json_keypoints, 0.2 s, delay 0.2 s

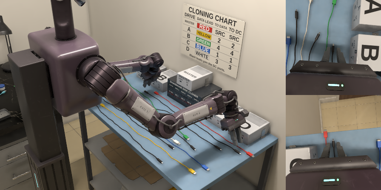R 618 -431 61, 0 -42 -91, -100 1 -1, 22. L 619 239 62, 1 42 -91, 100 -1 1, 21. Base. Camera -398 -1091 995, 51 69 -52, 80 -60 -1
{"right": {"points": [617.8, -381.0, 170.1, 638.9, -431.7, 61.4, 597.2, -431.2, 61.0]}, "left": {"points": [617.8, 188.2, 170.9, 639.4, 238.4, 62.1, 598.3, 238.7, 61.8]}, "base": [0.0, 0.0, 0.000]}

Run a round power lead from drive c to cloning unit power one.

{"right": {"points": [618.1, -381.3, 154.3, 639.2, -432.1, 45.6, 597.5, -431.6, 45.3]}, "left": {"points": [618.7, 188.9, 153.8, 639.6, 239.5, 45.0, 598.5, 239.3, 44.8]}}
